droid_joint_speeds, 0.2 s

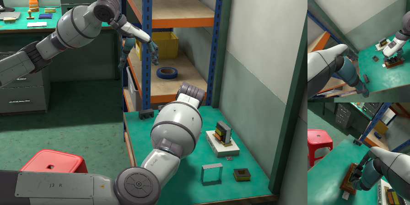R joints 114 16 -71 71 92 -68 -31, 858 128 66, 1 0 -100, 17 99 0, 39, tips 22 17 153, 21 98 155, 8 55 79. L joints 115 54 -47 104 66 -97 38, 779 319 303, 0 0 -100, -100 0 0, 119, tips 22 14 152, 30 -130 154, 6 -130 154. Torso joints 292. Camera 356 -954 841, 32 82 -47, 94 -35 2

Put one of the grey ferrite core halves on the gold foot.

[-0.02, -0.04, 0.03, -0.09, 0.07, -0.03, -0.09, 0.80, 0.000, 0.000, 0.000, 0.000, 0.000, 0.000, 0.000, 0.000, 0.000, 0.00, 0.00, 0.00, 0.00, 0.00, 0.00, 0.00, 0.00, 0.000, 0.000, 0.000, 0.000, 0.000, 0.000, 0.000, 0.000, 0.000, 0.000]
